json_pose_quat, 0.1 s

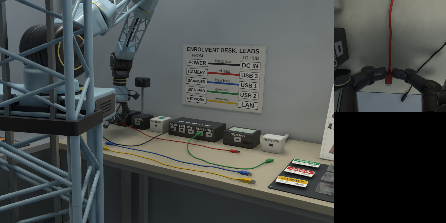R 717 76 46, -2 6 -100, -96 28 4, 8, tips 0 -18 158, 30 126 156, 0 13 161, -30 126 155. Camera -802 -481 419, 96 21 -19, 21 -98 2
{"arm": {"position": [0.717, 0.076, 0.046], "rotation": [0.011, -0.598, 0.801, 0.030], "gripper": 0.008, "thumb": [0.000, -0.018, 0.158], "index": [0.030, 0.126, 0.156], "middle": [0.000, 0.013, 0.161], "ring": [-0.030, 0.126, 0.155]}}

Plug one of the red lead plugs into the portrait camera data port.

{"arm": {"position": [0.718, 0.072, 0.069], "rotation": [0.009, -0.530, 0.847, 0.030], "gripper": 0.000, "thumb": [0.000, 0.000, 0.146], "middle": [0.000, -0.019, 0.139]}}
